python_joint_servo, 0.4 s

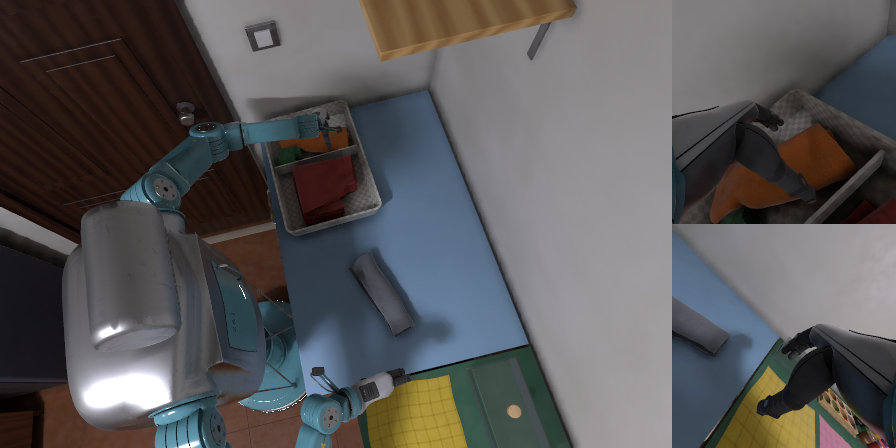R joints 10 63 -36 138 3 -66 67, 406 -261 963, 27 0 -96, 96 0 27, 80, tips 15 -1 124, 21 94 126, 4 94 125. L joints 33 52 -36 72 20 -69 98, 512 554 870, 19 -4 -98, -22 -98 0, 96, tips 15 12 123, 21 -106 124, 4 -106 125. Torso joints 382. Base. Camera 363 -256 2044, 5 37 -93, 95 -32 -7
right.servo_j([0.167, 1.091, -0.637, 2.406, 0.051, -1.151, 1.171])
right.gripper.move(0.080)
right.move_thumb(0.015, -0.001, 0.124)
right.move_index(0.021, 0.094, 0.126)
right.move_middle(0.004, 0.094, 0.125)
left.servo_j([0.581, 0.907, -0.620, 1.265, 0.354, -1.207, 1.704])
left.gripper.move(0.096)
left.move_thumb(0.015, 0.012, 0.123)
left.move_index(0.021, -0.106, 0.124)
left.move_middle(0.004, -0.106, 0.125)
torso.move(0.382)
base.move(0.000, 0.000, 0.000)

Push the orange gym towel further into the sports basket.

left.servo_j([0.578, 0.888, -0.625, 1.231, 0.339, -1.180, 1.707])
left.move_index(0.021, -0.106, 0.125)
left.move_middle(0.004, -0.105, 0.125)
